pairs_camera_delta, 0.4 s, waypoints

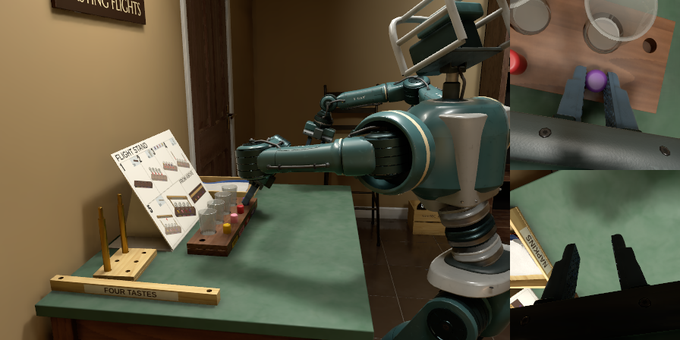R 214 -54 1617, -27 91 30, 93 33 -18, 35. L -27 97 1398, -49 81 32, 18 -26 95, 20. Base. Camera 488, -3 -97 -25

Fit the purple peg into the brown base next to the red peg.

R: position x=+0 y=+1 z=+0 rotation rx=+0.4 ry=+0.3 rz=+0.4 | L: position x=+0 y=+0 z=-1 rotation rx=-0.3 ry=+0.1 rz=+0.0 grip=+14 | base forward=+0 left=+0 turn_left=+0.0
